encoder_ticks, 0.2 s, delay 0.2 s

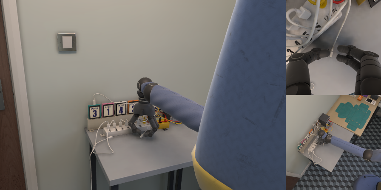R joints 25 7 13 70 8 -96 130, 839 -449 18, 0 0 -100, -88 -47 0, 18, tips 0 -21 158, 15 19 160, -15 20 160. Torso joints 936. Base. Camera 47 349 602, 67 -67 -31, -70 -72 4
2328,2125,2191,2850,2136,957,3527,18,0,-21,158,15,19,160,-15,20,160,936,0,0,2048

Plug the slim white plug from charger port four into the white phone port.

2326,2120,2180,2846,2171,962,3566,13,0,-17,157,15,17,159,-15,17,159,936,0,0,2048
